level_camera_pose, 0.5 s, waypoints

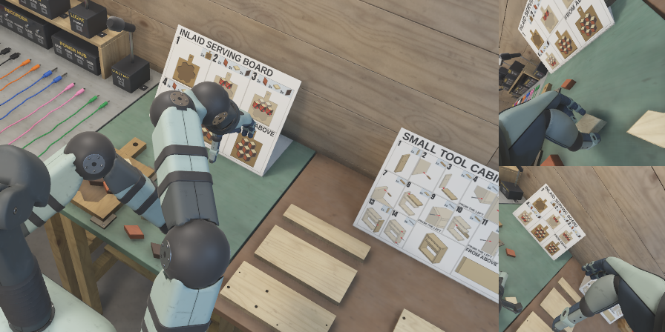R 33 730 730, 0 100 0, 53 0 85, 81, tips 13 -10 103, 18 89 104, 3 90 105, -11 90 102. L -65 1123 803, 1 100 0, 12 0 -99, 24, tips 12 -14 105, 13 -64 105, 5 -37 62, -9 -34 55. Base. Camera 1145, 8 73 68, 99 -10 0
R508683433500600500553500585081t500500500i500500500m500500500r500500500 L484781451501600500512500401024t500500500i500500500m500500500r500500500 B500500500

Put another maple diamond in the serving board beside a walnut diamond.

L484781450501600500512500401014t500494500i500507500
